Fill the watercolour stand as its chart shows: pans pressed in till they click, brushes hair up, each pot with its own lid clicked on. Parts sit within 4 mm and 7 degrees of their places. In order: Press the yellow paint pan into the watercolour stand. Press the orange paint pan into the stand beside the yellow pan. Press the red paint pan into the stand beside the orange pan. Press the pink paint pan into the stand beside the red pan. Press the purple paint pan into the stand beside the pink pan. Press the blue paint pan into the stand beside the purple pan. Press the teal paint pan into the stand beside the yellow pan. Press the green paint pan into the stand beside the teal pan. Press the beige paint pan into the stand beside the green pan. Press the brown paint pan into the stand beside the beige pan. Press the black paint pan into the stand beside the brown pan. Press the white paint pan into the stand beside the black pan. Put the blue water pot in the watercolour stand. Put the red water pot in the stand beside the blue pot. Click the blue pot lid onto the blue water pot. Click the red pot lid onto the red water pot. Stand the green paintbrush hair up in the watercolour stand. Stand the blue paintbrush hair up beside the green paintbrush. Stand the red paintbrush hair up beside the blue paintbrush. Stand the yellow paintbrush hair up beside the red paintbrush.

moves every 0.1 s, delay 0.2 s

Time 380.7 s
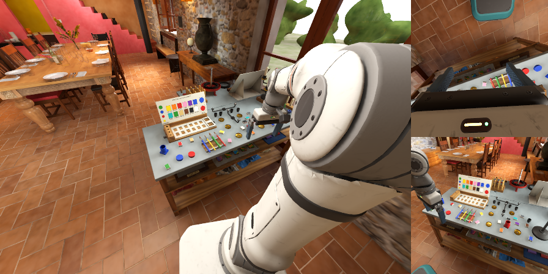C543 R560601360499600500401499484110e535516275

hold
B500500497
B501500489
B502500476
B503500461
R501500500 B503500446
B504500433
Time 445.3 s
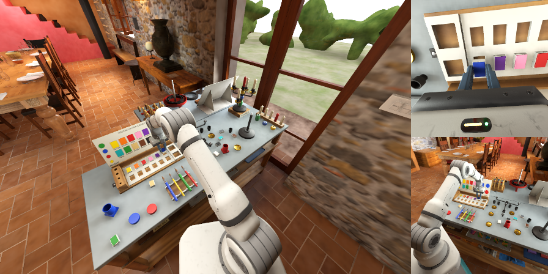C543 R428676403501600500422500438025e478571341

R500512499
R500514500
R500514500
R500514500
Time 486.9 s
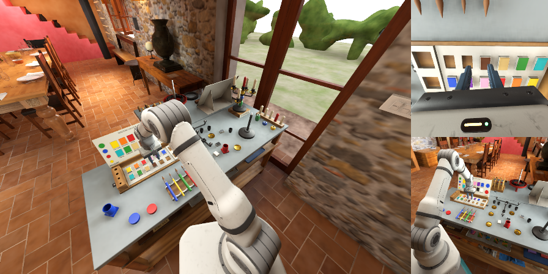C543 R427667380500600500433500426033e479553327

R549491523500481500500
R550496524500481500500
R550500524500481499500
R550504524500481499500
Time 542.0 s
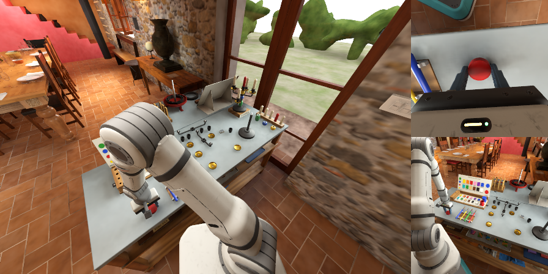C543 R433685314500600500422500438046e471542298

R501458501
R502452505
R504452516
R506458528
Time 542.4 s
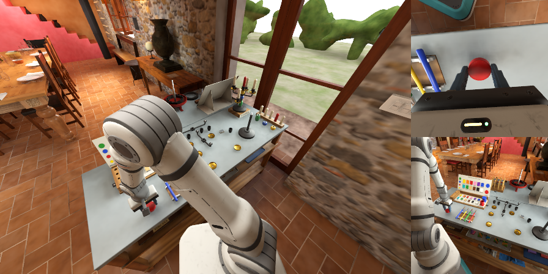C543 R434673314500600500422500438046e482534294

R508469540
R510480547
R511490551
R511496552
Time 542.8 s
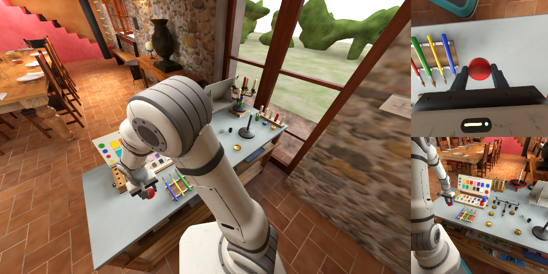C543 R436657327500600499422499438046e491529297

R511501553
R512503553
R512505553
R511505552
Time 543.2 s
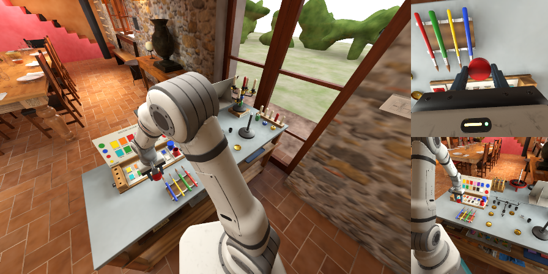C543 R440655346500600499422499438046e492532304

R511505552
R511505553
R512505553
R511505552
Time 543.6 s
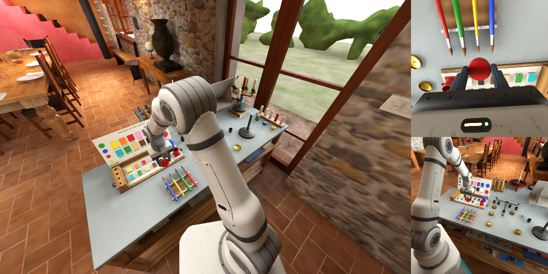C543 R445658370500600499422499437046e492539319

R511506552
R510509549
R508511536
R505512521
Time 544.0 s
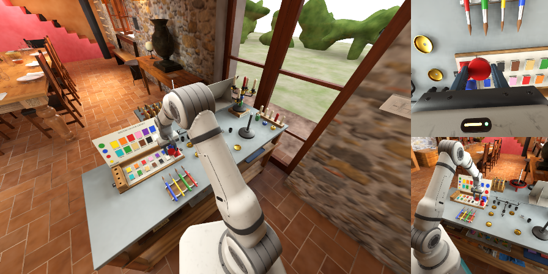C543 R449660392499600499422499437046e493548332

R502507508
R500503502
hold
hold
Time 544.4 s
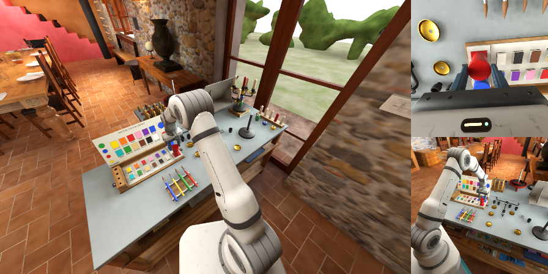C543 R451664400500600500422499438046e493552336

hold
hold
R500504500
R500509501
R501511501500500499500
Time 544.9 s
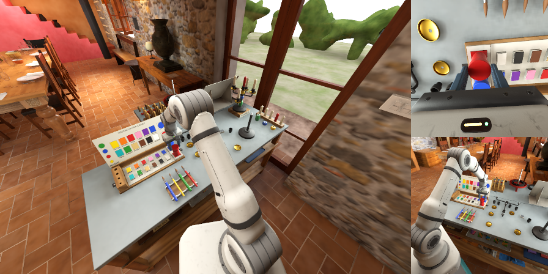C543 R450665400499600500422499437046e492552336

R501509500
R500506499
hold
hold
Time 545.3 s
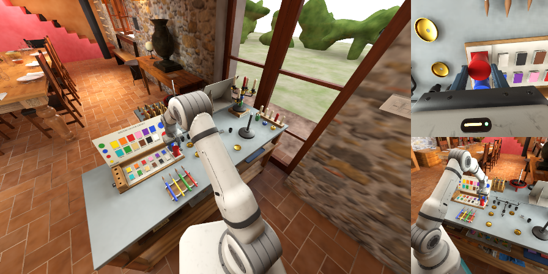C543 R450668400500600500422500438046e491554337

R500496499
R500490499
R500489500
hold
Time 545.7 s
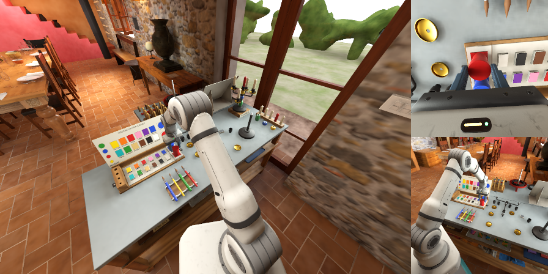C543 R450666400500600500422500438046e492553336

hold
hold
R500503499
R500507499
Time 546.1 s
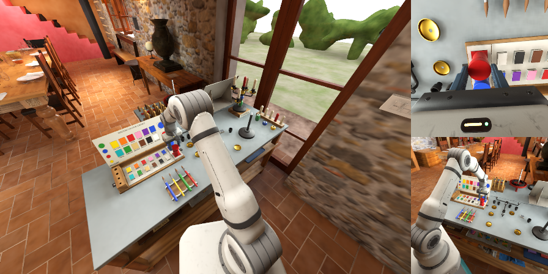C543 R450665400500600500422500437046e492553336

R500510500
R500509500
hold
hold
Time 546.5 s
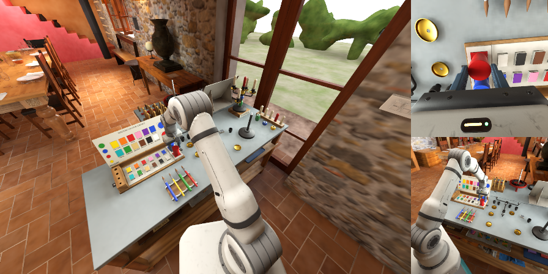C543 R450668400500600500422500437046e491554337

hold
hold
R500504500
R500509500
R500514500
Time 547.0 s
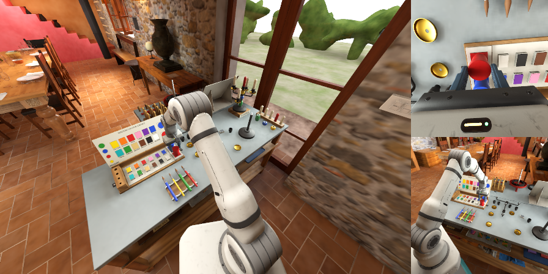C543 R450669400500600500422500437046e491554337

R500516500
R500516500
R500515500
R500509500
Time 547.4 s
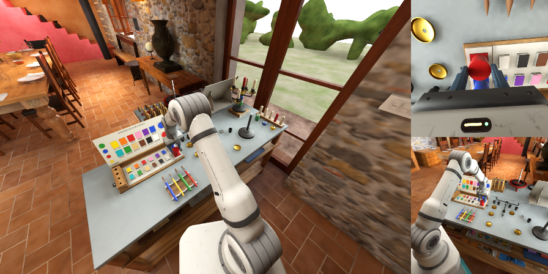C543 R450671401500600501422500437046e490556339

R500503500
R500498500
R500494500500500500500
R500493500
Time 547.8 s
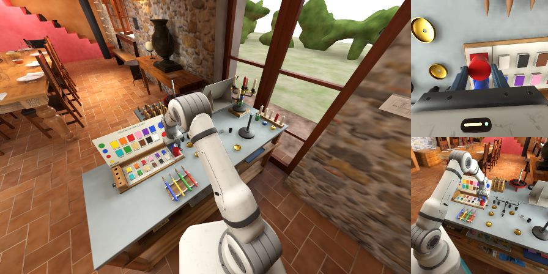C543 R451670400500600500422500437046e491555338

hold
hold
hold
hold
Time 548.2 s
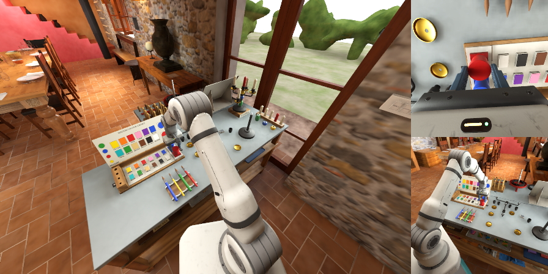C543 R450669400500600500422500437046e491554337

R500503500
R500506500
R500505500
R500502500500500500513
hold
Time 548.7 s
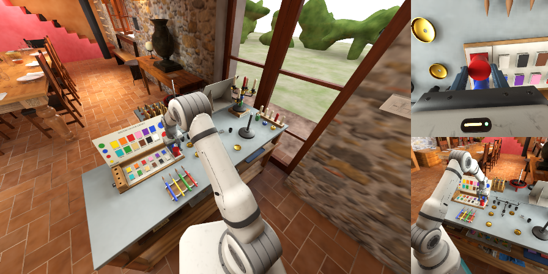C543 R451670400500600500422500437046e491555338

hold
hold
hold
R500500499
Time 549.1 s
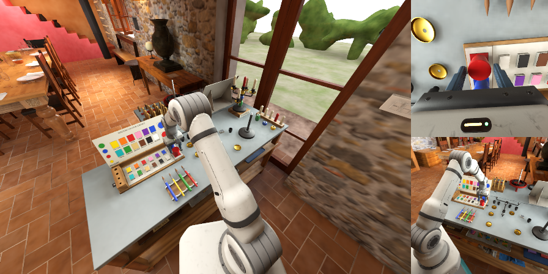C543 R450671400500600500422500437059e491555338

hold
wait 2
R501487499499500499500
R502475497497500497500
R505469486492500494500
